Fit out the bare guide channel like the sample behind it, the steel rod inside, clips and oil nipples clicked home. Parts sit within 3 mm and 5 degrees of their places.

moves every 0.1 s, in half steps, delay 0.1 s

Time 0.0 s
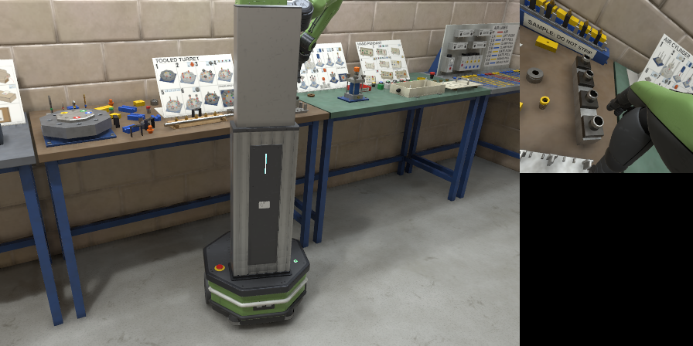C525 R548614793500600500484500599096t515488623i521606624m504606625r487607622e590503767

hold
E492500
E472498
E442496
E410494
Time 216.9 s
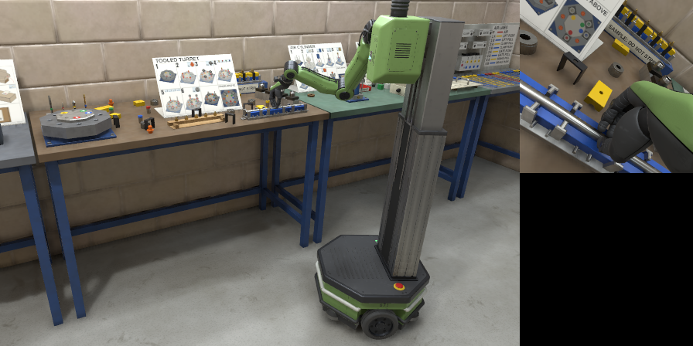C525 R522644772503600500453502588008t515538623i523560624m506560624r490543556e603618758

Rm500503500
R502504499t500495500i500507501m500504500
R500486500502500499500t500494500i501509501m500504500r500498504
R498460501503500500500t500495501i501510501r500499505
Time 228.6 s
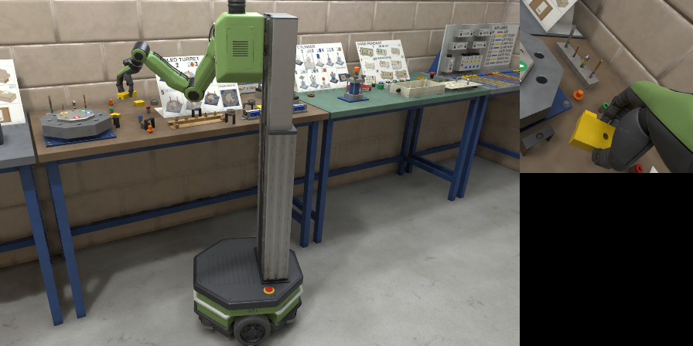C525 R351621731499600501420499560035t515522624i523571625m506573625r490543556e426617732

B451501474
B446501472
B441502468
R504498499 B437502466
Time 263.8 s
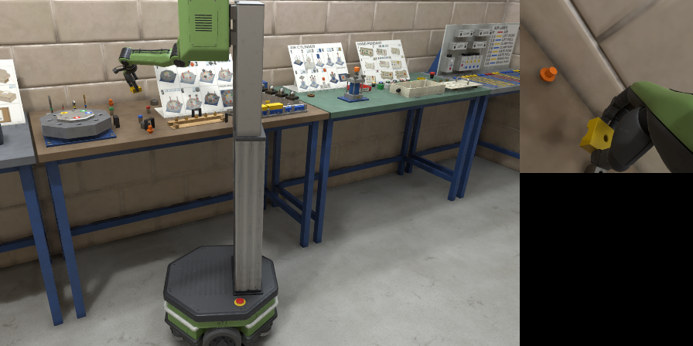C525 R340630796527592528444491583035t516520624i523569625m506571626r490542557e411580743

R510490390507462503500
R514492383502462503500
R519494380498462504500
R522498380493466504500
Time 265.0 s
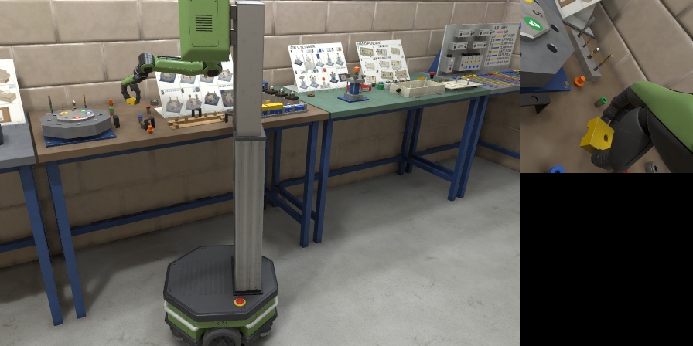C525 R353630734501597524410490543034t515521624i523569625m506571626r490542556e444589740

hold
hold
hold
R500500500500500500500 B495500500
B486500499
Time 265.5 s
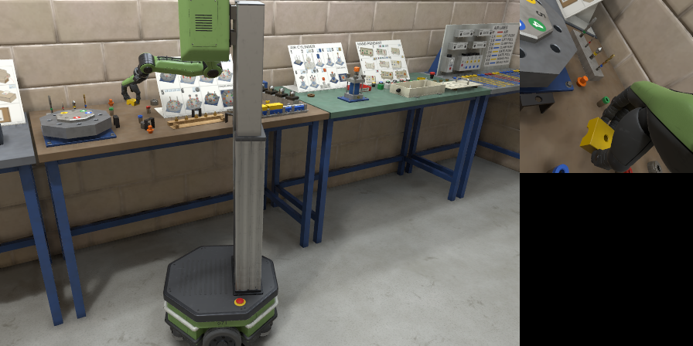C525 R353631734501597524410491543034t515521624i523569625m506571626r490542556e444590739

B474500499
B464500498
B454500498
Rt500529492r500501500 B447500497
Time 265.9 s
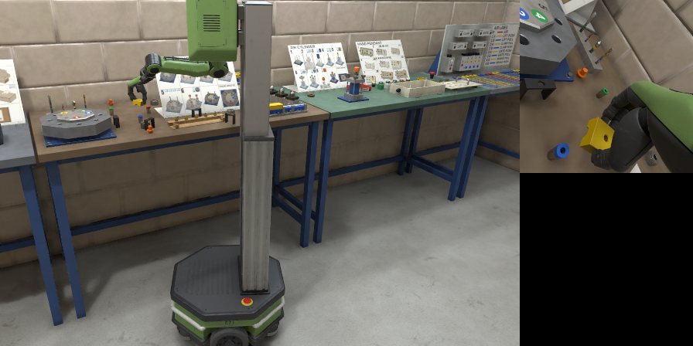C525 R366631735502597524410491544034t515521624i523569625m506571626r490542556e460590740

B441500497
B436500497
B433500497
B432500496
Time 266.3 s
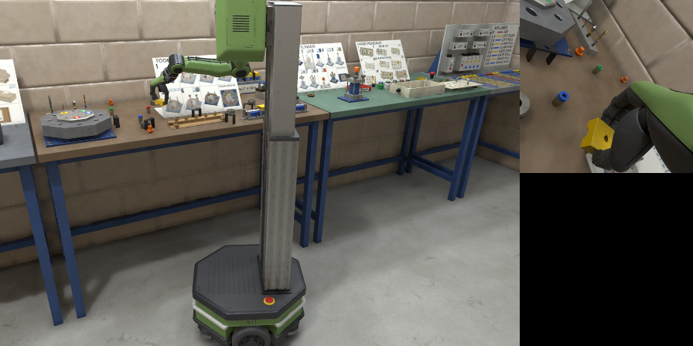C525 R389631737502597523411491544035t514520624i523569625m506571626r490543556e480590742

B433500496
B435500497
B439500497
B445500497
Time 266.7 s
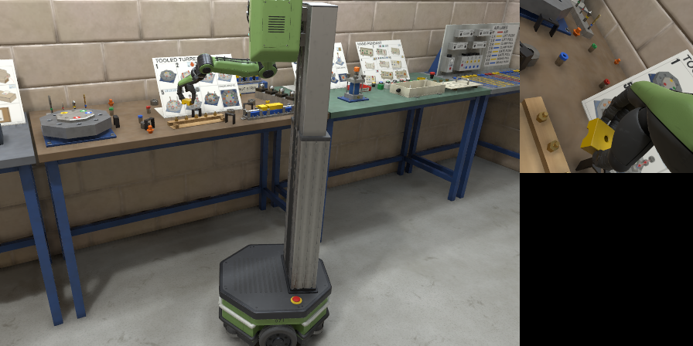C525 R419631740502597523411491545035t514520624i523569625m506571626r490543556e510590743

B453500498
B462500498
Rt503529491m500484494 B471500498
B481500499
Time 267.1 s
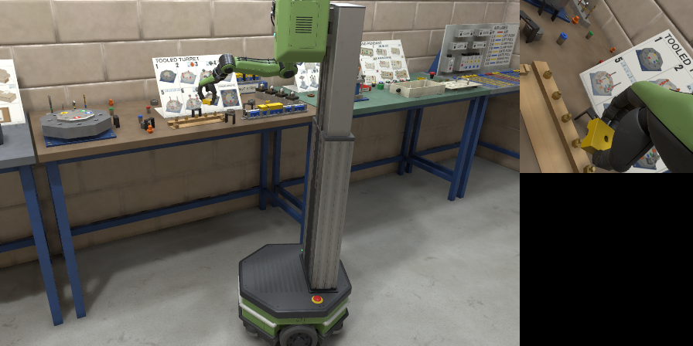C525 R441631742502597523411491545035t514520624i523569625m506571626r490543556e532590745

hold
B499500495
B501500484
B500500470
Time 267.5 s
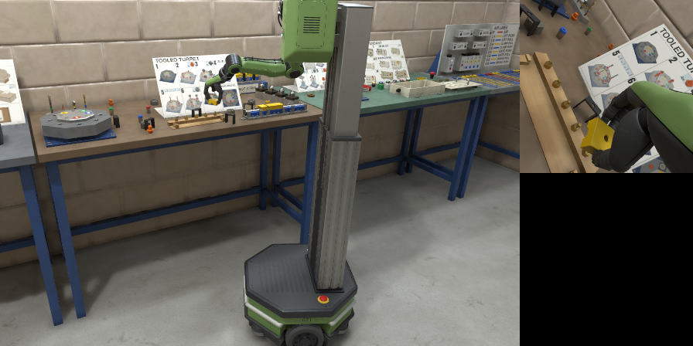C525 R447631743502597523412491546034t514520624i523569625m506571626r490543556e537590745

R506500501 B500500457
B500500446
B500500437
B500500431
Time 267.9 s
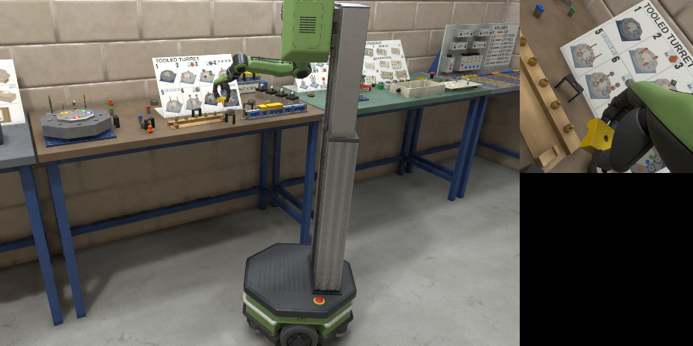C525 R459631755505597523418491556034t514520624i523569625m506571626r490543556e549590746

R500500500 B500500426
B500500424
B500500424
B500500427
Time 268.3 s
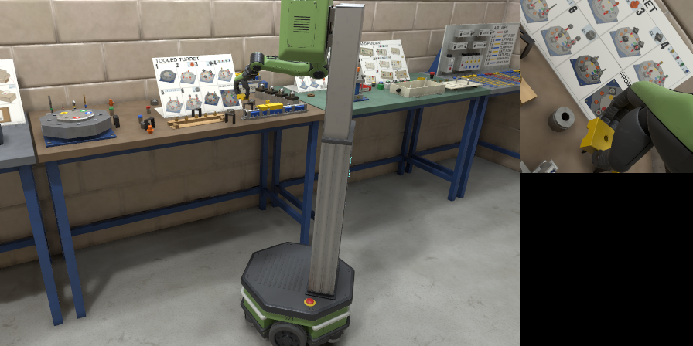C525 R484631772510597521432491573034t514520624i523569625m506571626r490543556e571590743

B499500431
B499500438
B500500448
R500498500 B500500459
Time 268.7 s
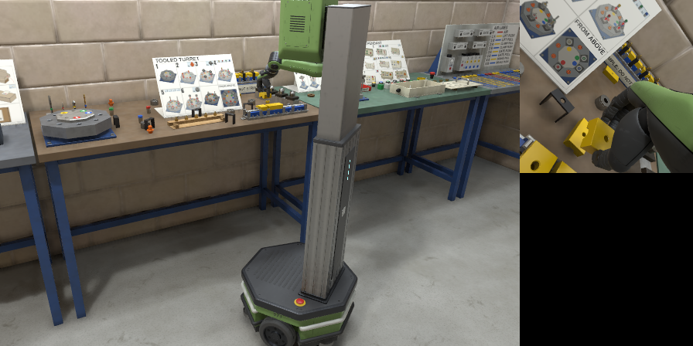C525 R511631782514597519449491585034t514520624i523569625m506571626r490543556e590590737

Rt504529492 B500500471
R496498500 B500500483
hold
hold
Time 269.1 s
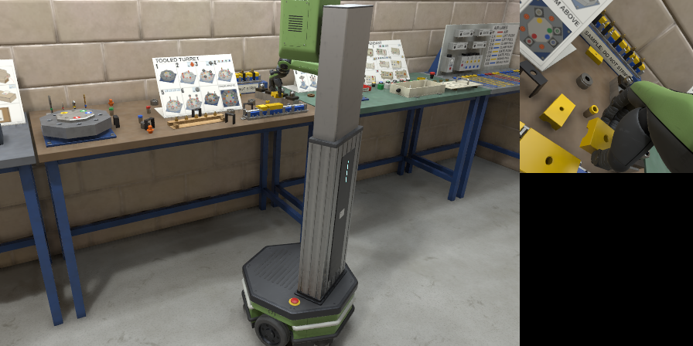C525 R524631785516597517457491590034t516520624i523569625m506570625r490543556e598590732

R498500499
hold
hold
hold
